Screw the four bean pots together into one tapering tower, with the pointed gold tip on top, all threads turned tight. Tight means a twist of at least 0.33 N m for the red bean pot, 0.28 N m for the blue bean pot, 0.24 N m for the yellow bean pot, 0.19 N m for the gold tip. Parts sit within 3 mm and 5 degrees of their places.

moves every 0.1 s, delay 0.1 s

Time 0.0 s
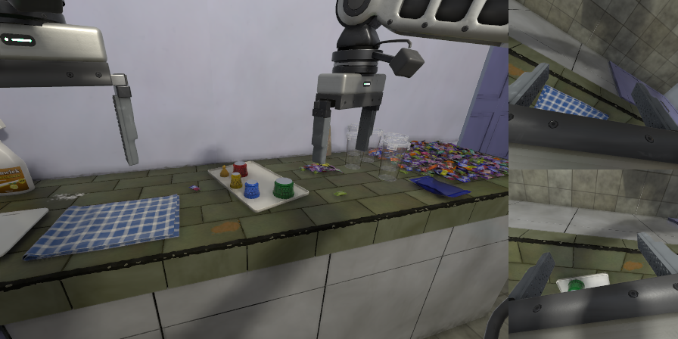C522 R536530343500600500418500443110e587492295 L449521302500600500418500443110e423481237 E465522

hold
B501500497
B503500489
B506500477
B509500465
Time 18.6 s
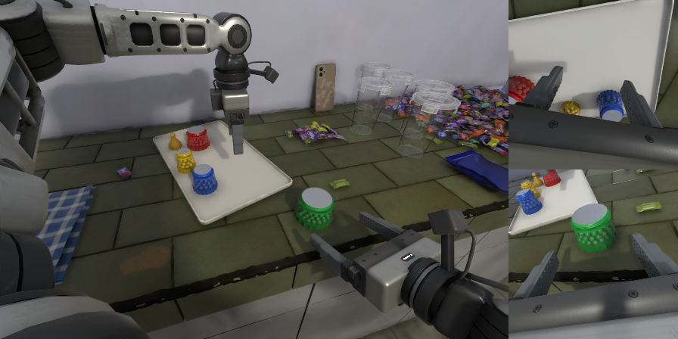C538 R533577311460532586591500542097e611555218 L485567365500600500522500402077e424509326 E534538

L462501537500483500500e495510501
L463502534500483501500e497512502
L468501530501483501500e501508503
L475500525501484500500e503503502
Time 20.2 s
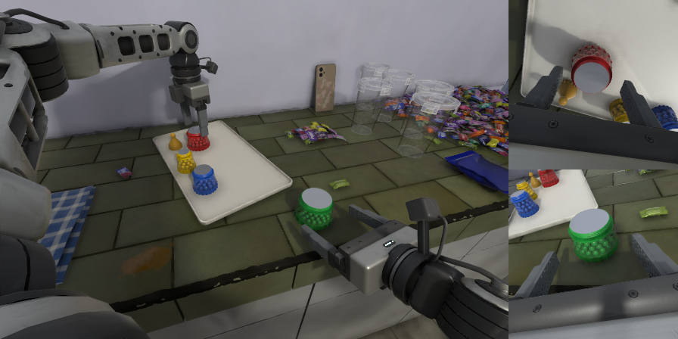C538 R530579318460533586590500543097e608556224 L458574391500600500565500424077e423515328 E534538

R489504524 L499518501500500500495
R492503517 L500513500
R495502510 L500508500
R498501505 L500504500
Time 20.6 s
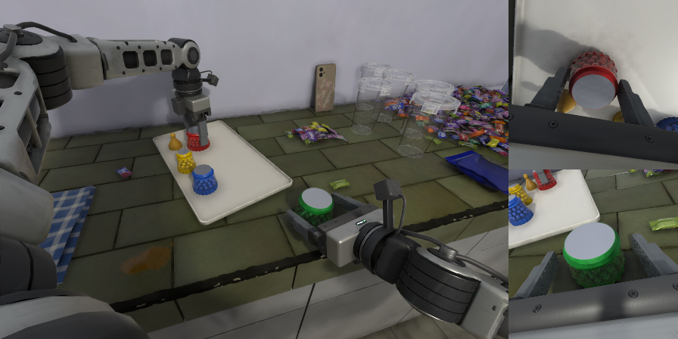C538 R526581328460533586590500543097e603557234 L458581391500600500565500424066e423518328 E534538

hold
hold
R500500499501500500494 L500499500500500500494
hold
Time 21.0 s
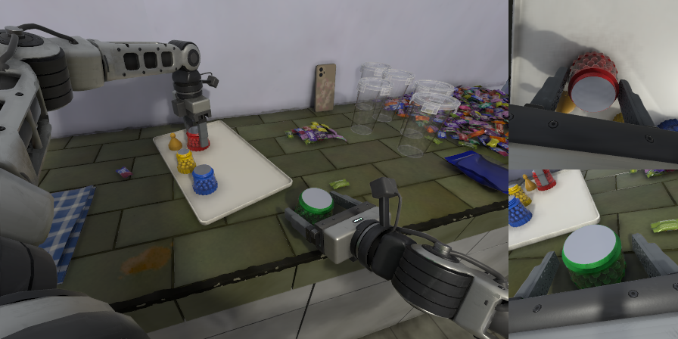C538 R525581329460533586591500543097e602557235 L458581391500600500565500424062e423518328 E534538

R500500500 L500500500500500500494
R500500500500500500494
L500500500500500500494
R500500500499500500494
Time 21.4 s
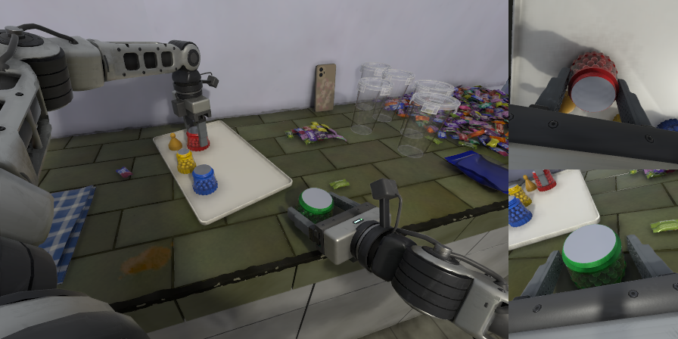C538 R525581328460532586591499543085e602558234 L458581391500600500565500424059e423518328 E534538

hold
R500500500500500500494
R500500500
R500500500500500500494
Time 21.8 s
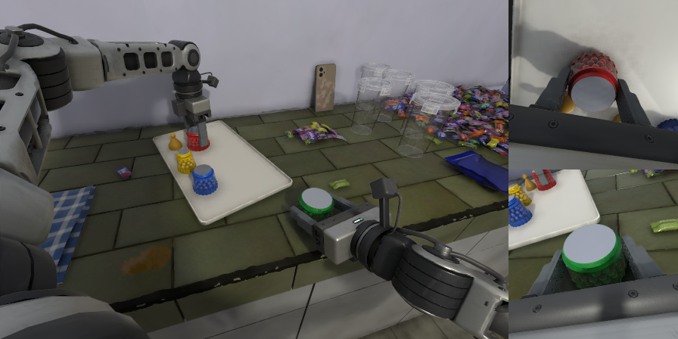C538 R525581328460533586591500543073e602557235 L458581391500600500565500424059e423518328 E534538

hold
R500500500500500500494
hold
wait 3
L500490500500500500505
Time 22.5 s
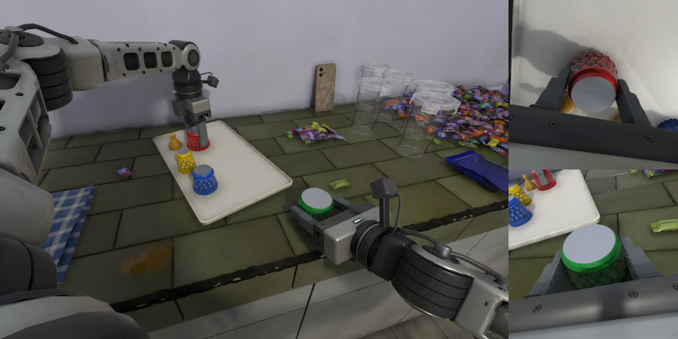C538 R525581328460533586591499543068e602558235 L458581391500600500565500424059e423518328 E534538

L501480499500501500500
L506472495500505500500
L512470489500510501500e499486496
L523477479500512501500e497487495
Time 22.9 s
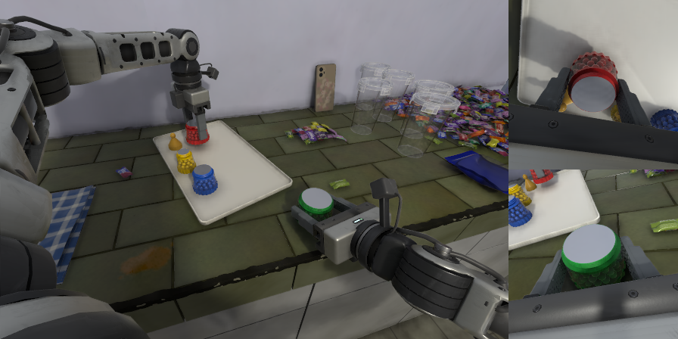C538 R525581328460533586591499543068e602558235 L459574390500600500562500422059e423516328 E534538

L533487469500512500500e496491496
L538494464500512500500e497495497
L539495463500513500500e502494499
L539495464499513499500e506494501
